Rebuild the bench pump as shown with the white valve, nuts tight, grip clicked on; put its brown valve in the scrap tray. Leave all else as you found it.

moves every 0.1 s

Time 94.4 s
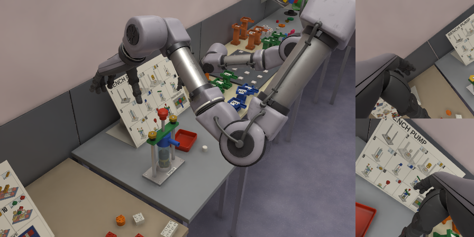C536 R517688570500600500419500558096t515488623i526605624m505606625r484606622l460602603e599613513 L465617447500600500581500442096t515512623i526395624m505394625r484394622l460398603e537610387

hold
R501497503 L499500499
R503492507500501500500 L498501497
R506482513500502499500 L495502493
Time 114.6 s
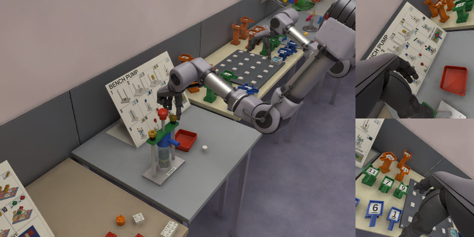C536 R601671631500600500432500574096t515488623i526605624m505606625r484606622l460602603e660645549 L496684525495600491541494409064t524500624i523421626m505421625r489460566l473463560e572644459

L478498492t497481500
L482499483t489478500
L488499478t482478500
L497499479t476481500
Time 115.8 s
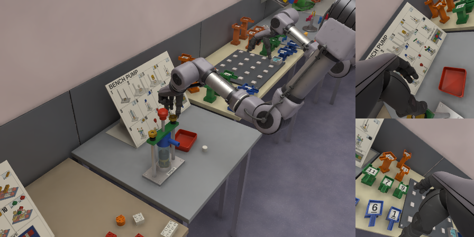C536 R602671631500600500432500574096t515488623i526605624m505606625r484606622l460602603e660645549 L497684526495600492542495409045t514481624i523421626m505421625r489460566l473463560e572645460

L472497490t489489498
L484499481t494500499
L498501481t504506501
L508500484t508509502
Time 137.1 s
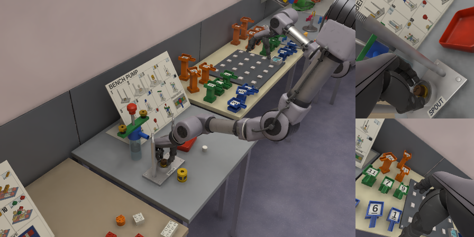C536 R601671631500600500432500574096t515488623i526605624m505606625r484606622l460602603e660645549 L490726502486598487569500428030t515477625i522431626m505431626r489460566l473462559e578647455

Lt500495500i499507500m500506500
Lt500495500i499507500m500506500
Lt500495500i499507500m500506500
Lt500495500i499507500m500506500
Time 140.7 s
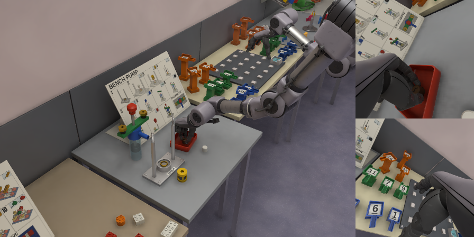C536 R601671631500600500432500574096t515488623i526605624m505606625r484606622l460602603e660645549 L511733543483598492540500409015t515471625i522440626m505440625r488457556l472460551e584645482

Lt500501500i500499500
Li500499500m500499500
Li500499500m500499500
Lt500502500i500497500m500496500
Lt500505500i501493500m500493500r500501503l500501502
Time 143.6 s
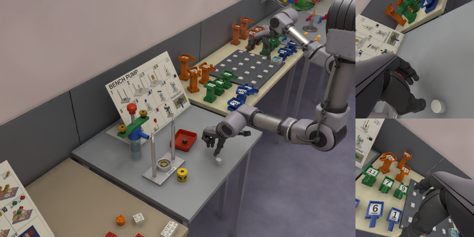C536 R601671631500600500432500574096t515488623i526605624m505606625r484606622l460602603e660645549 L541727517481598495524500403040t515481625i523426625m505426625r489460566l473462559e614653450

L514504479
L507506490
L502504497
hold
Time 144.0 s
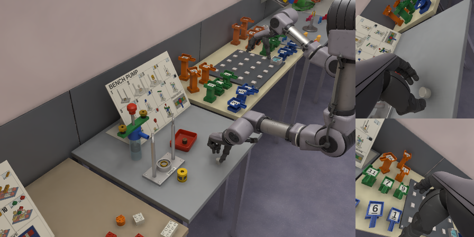C536 R601671631500600500432500574096t515488623i526605624m505606625r484606622l460602603e660645549 L545728511481598496524500403040t515481625i523426625m505426625r489460566l473462559e617652444

hold
hold
L501506499t500496500i500503500m500504500
L502511498t500494500i500505500m500505500
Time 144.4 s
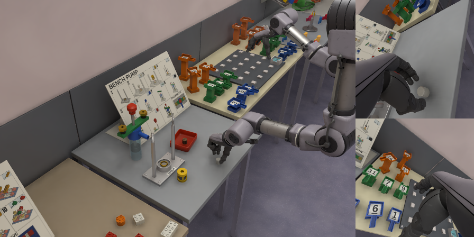C536 R601671631500600500432500574096t515488623i526605624m505606625r484606622l460602603e660645549 L545730511481598495524500403037t515480625i523427625m505427625r489460566l473462559e617652444

L502511498m500505500
L501509499t500495500i500505500m500505500
L500505500t500495500i500505500m500505500
Li500505500m500505500
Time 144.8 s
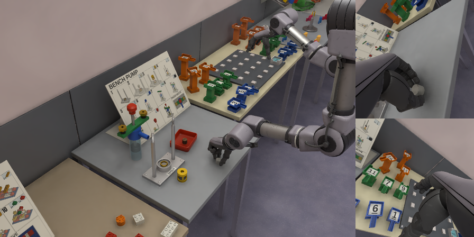C536 R601671631500600500432500574096t515488623i526605624m505606625r484606622l460602603e660645549 L546733511481598495524500403024t515473625i522433625m505434625r489460566l473462559e617652445

Lt500495500i500505500m500505500
Lt500495500i500505500m500505500
Lt500495500i500505500m500505500
Lt499500500i499505500m500503500
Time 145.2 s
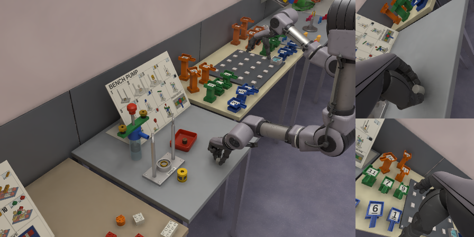C536 R601671631500600500432500574096t515488623i526605624m505606625r484606622l460602603e660645549 L546733511481598495524500403017t515470625i522438626m505438626r489460566l473462559e617652445

Lt500494498i500503499m500502499
Lt501485495i500505498m500505497r500500497l500500498
L500499500t503477492i499508497m500508496
L500496500t502478492i499510496m500510495r500500497l500500497
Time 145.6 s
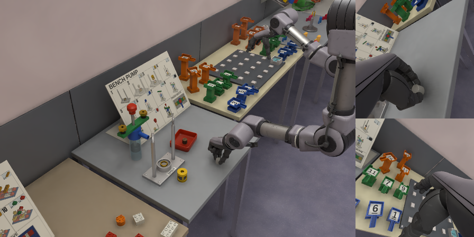C536 R601671631500600500432500574096t515488623i526605624m505606625r484606622l460602603e660645549 L546733511481598495524500403014t515468624i522438625m505439625r489460564l473462557e617652445

L499492500i499511496m500511495r500500497
L493488497500499500500t502480493r500500497l500500498
L486485494500497500500l500500498
L475482488500495499500r500500497l500500498
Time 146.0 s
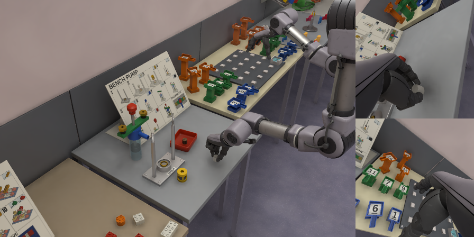C536 R601671631500600500432500574096t515488623i526605624m505606625r484606622l460602603e660645549 L541727509482598495527500404014t515468624i522439625m505439625r489460561l473462555e616652443

L467480483500494500500
L460480479500493500500r500499497l500499498
L457482478500493500500
L454484479500492500500
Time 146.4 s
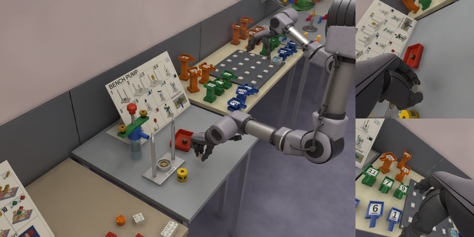C536 R601671631500600500432500574096t515488623i526605624m505606625r484606622l460602603e660645549 L524719500483598493537500407014t515468624i522439625m505439625r488459557l473461553e603650434

L453487481500491500500r500499498l500499498
L452491486500491500500
L451496493500491501500
L453502502500491501500
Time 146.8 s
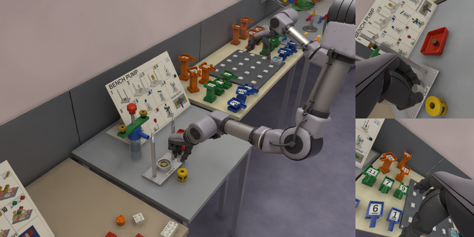C536 R601671631500600500432500574096t515488623i526605624m505606625r484606622l460602603e660645549 L503717495484598491549500413014t515468624i522439625m505439625r488458556l472460551e588648433

L458507510499492500500
L469511515499494500500
L479513515500496501500
L489513511
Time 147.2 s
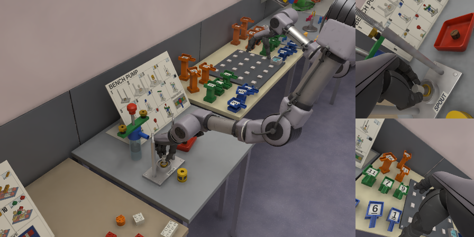C536 R601671631500600500432500574096t515488623i526605624m505606625r484606622l460602603e660645549 L490721501485598490556500417014t515468624i522439625m505439625r488458556l472460551e577647448

L496511505
L499506501
hold
hold
hold
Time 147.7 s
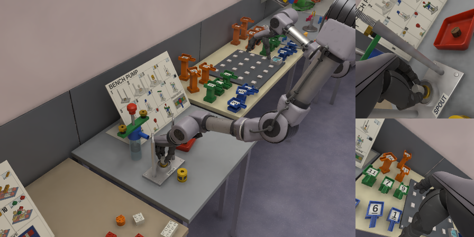C536 R601671631500600500432500574096t515488623i526605624m505606625r484606622l460602603e660645549 L490723501484598490556500417014t515468624i522439625m505439625r488458556l472460551e576646451

L501501501500500499500
L501503501501500498500
L501506501
L500508500
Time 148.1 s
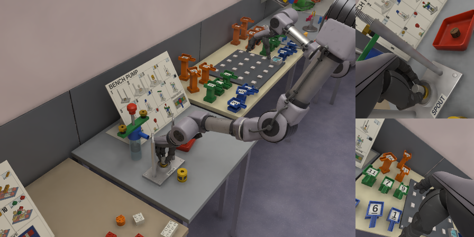C536 R601671631500600500432500574096t515488623i526605624m505606625r484606622l460602603e660645549 L490725502486599490556500417014t515468624i522439625m505439625r488458556l472460551e576646452

L501506500
hold
hold
Lt504479493m500510496r500499500l500499500
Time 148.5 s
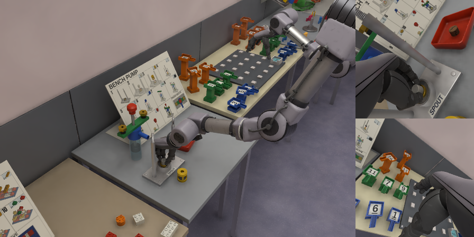C536 R601671631500600500432500574096t515488623i526605624m505606625r484606622l460602603e660645549 L490726502486599490556500417014t515468624i522439625m505439625r488458556l472460551e575646453

Lt503484495i499508497m500508497
L500501500t501495499i500503499m500503499l500501500
L500503500t499500500i500499500m500499500r500501500l500501500
Lt499501500
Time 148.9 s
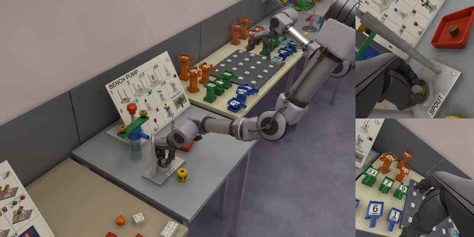C536 R601671631500600500432500574096t515488623i526605624m505606625r484606622l460602603e660645549 L490727502486599490556500417016t515470625i522438625m505438625r488458556l472461551e575646453

Li500499500m500499500
Lt500500499i500499500m500499500
Lt500502500i500497500m500497500
Lt500504500i500496500m500496500
Lt500501500i500499500m500499500
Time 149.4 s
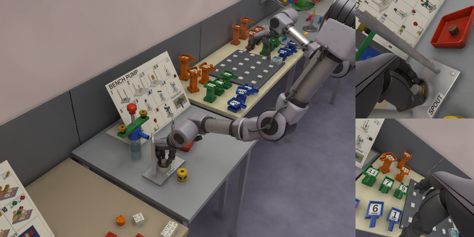C536 R601671631500600500432500574096t515488623i526605624m505606625r484606622l460602603e660645549 L490727502486599490556500417023t515472624i522434625m505435625r488458556l472461551e575646453

L500496500t500503500i500497500m500497500r500501504l500501503
L500491500t500506500i501495500m500494500r500501505l500501504
L503487497500499500500t500509500i501491500m500490500r500500507l500501506
L507485494500498500500t500511500i501489500m500489500r500501506l500501505
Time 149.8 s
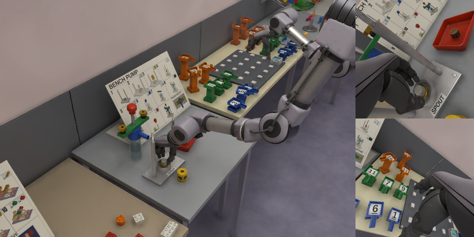C536 R601671631500600500432500574096t515488623i526605624m505606625r484606622l460602603e660645549 L491723501486599490557500418036t515479624i523428625m505427625r489459562l473462556e576646450

L516487487499495500500t500511500i501488500m500489500r500501505l500501504
L527490479499492501500t500509500m500492500
L533498476499491501500m500495500
L533507477500491501500r500500501l500500501
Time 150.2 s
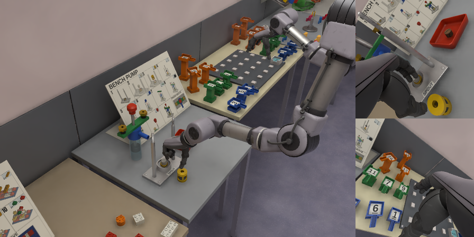C536 R601671631500600500432500574096t515488623i526605624m505606625r484606622l460602603e660645549 L502720492486598487566500425056t515489624i524418625m505418625r489460565l473463559e587649439

L524512484500493501500
L514512492
L505508497500499500500
L501504499
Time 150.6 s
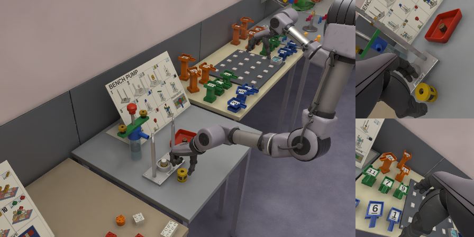C536 R601671631500600500432500574096t515488623i526605624m505606625r484606622l460602603e660645549 L508724489486598487569500428057t515489624i524418625m505417625r489460566l473463559e594649435

hold
hold
L500501500t500499500
L500505500t500495500i500504500m500504500
L500510501t500494500i500505500m500505500
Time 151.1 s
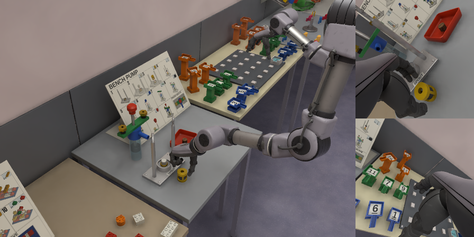C536 R601671631500600500432500574096t515488623i526605624m505606625r484606622l460602603e660645549 L508725488486598487569500428055t515488624i524418625m505418625r489460566l473463559e594649436

L500511501m500505500
L500509501t500496500i500505500m500505500
L500505499t500496500i500505500m500505500
Lt500496500m500505500
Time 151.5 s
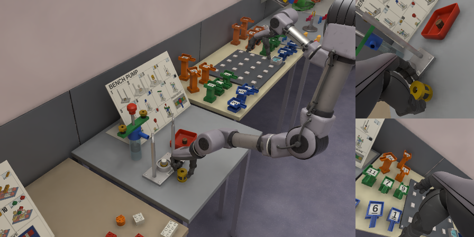C536 R601671631500600500432500574096t515488623i526605624m505606625r484606622l460602603e660645549 L508729489486598487569500428042t515482624i523425625m505425625r489460566l473463559e594650438

Lt500496500i500504500m500505500
L500500500t500496500i500504500m500505500
Lt500496500i500504500m500505500
Lt500501500i500504500m500501500
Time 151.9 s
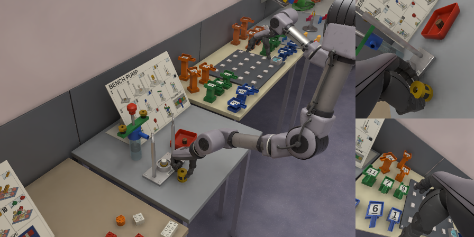C536 R601671631500600500432500574096t515488623i526605624m505606625r484606622l460602603e660645549 L508729489486598487569500428035t515479624i523429625m505430626r489460566l473463559e594650438

Lt500497500i500501500m500502500
Lt501488498i500504499m500505498r500500498l500500498
Lt502479495i499507498m500509497r500500497
L500495500t502478494i499509498m500510496l500500497
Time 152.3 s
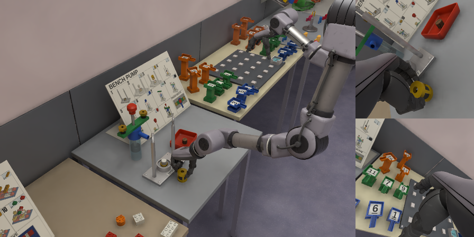C536 R601671631500600500432500574096t515488623i526605624m505606625r484606622l460602603e660645549 L508729489486598487569500428032t515478624i523430625m505430625r489460564l473462558e594650438

L499487501t502478494i499511497m500512496r500500497
L491477506r500500497l500500498
L482471512l500500498
L472469520r500500497l500500498
